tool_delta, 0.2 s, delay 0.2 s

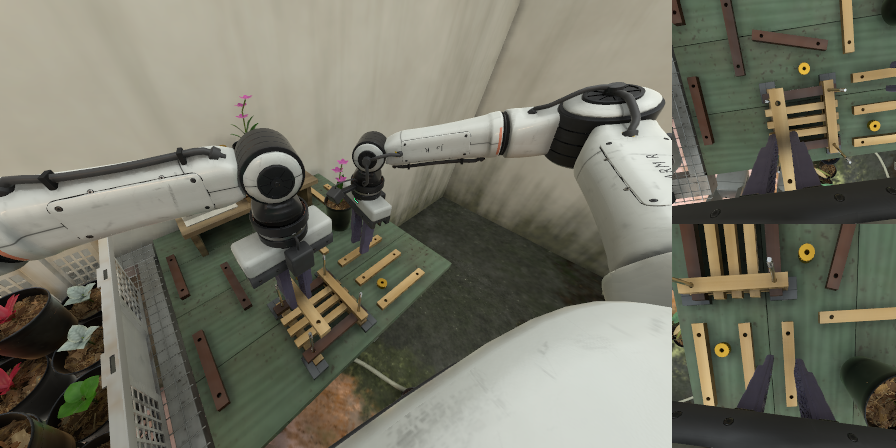R 64 448 404, -1 100 0, -46 -1 89, 32. L -68 372 209, 0 100 0, 77 0 64, 19. Base. Camera 1305, 0 68 73, 100 0 0

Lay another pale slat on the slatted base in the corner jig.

R485513503501500477500 L500500500500500500481 B500500500
